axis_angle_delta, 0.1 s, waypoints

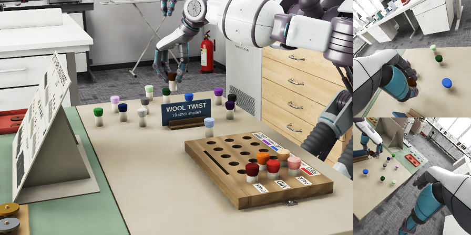R 470 -364 1157, 0 0 -100, 100 0 0, 119, tips 21 -14 152, 30 130 154, 6 130 155. L 726 -60 988, 0 -1 -100, -48 88 -1, 17, tips 22 -39 153, 34 -75 155, 9 -76 155. Base. Camera 1621 1328 1366, -52 -80 -30, -83 55 -4

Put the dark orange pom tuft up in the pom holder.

right position: 0.1 0.1 0.0; rotation: -0.85 0.53 -0.07 0.1; thumb: 0.0 0.0 0.0; index: 0.0 0.0 0.0; middle: 0.0 0.0 0.0
left position: 1.1 5.3 1.0; rotation: 0.27 0.82 0.51 0.5; gripper: 0.2; thumb: 0.0 -1.0 -0.3; index: -0.1 0.4 -0.2; middle: 0.0 0.5 -0.2
base: 0.0 0.0 0.0
